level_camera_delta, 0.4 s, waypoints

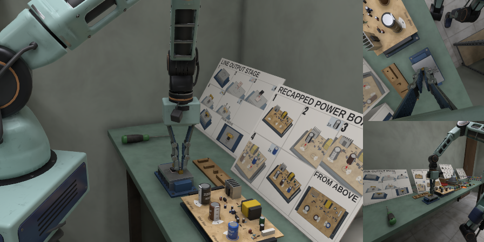R 1 449 913, 0 100 1, -99 0 -14, 8. Base. Camera 522, 0 34 94, 100 -1 0

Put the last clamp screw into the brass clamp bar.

R499502497499604500492 B500500500
